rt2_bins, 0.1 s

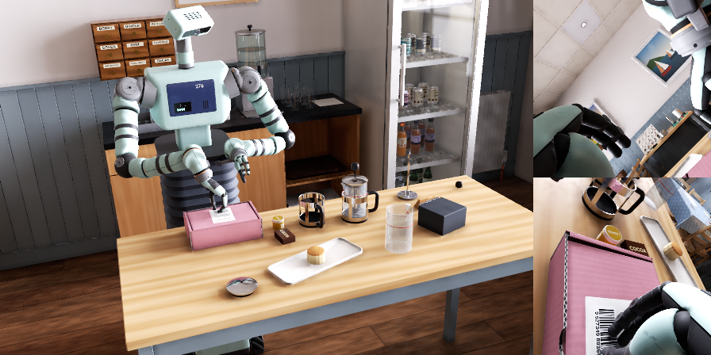R 443 3 86, -10 -10 -99, 71 69 -14, 12, tips 13 27 104, 18 51 105, 3 51 105. L 382 123 168, 77 1 -64, -64 -1 -77, 40, tips 12 -13 104, 18 -66 105, 3 -65 105. Base. Camera 2156 -258 897, -90 23 -38, 27 96 -6

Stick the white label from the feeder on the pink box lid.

0 128 127 134 128 128 128 206 128 126 128 128 131 129 128 130 128 128 128 128 128 128 128 127 128 128 128 128 128 128 128 128 128 128 128 128
